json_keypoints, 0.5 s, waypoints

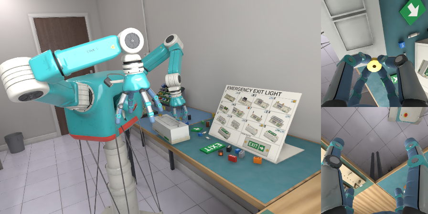R 383 -395 311, 0 1 -100, 64 77 1, 126, tips 0 -73 123, 72 0 123, 0 72 123, -72 0 123. L 367 124 128, 8 5 -100, 27 96 7, 19, tips 0 16 122, 17 0 122, 0 -17 123, -16 0 123. Base. Camera 662 -962 486, -34 91 -25, 94 32 -11
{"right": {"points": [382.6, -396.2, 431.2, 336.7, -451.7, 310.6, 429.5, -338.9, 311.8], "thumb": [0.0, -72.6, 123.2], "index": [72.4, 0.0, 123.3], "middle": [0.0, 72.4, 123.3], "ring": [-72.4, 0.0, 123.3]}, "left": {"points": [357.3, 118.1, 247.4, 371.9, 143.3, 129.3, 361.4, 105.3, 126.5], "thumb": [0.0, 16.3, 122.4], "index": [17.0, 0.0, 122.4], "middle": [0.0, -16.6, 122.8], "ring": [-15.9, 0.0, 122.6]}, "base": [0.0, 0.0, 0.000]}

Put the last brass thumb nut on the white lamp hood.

{"right": {"points": [382.7, -395.8, 431.1, 336.7, -451.3, 310.5, 429.6, -338.5, 311.8]}, "left": {"points": [346.3, 99.9, 235.9, 358.6, 117.1, 117.1, 352.0, 93.3, 115.6], "thumb": [0.0, 3.9, 115.6], "index": [-1.1, 0.0, 113.0], "middle": [0.0, 3.2, 111.6], "ring": [2.7, 0.0, 112.9]}}
